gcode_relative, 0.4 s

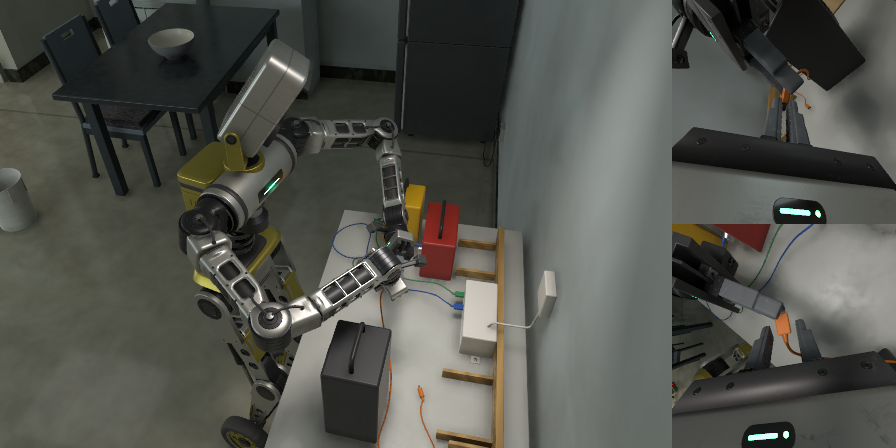R 446 -4 205, -9 48 -87, 78 -51 -36, 32. L 455 28 201, 38 -91 -18, -42 0 -91, 8. Base. Camera 766 -923 1274, -34 67 -66, 90 43 -3

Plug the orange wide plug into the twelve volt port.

T1 G91 G1 X0.1 Y0.0 Z-0.3 A0.0 B0.0 C0.0 S0.0
T2 G91 G1 X-0.3 Y0.1 Z0.0 A0.0 B0.0 C0.0 S25.7
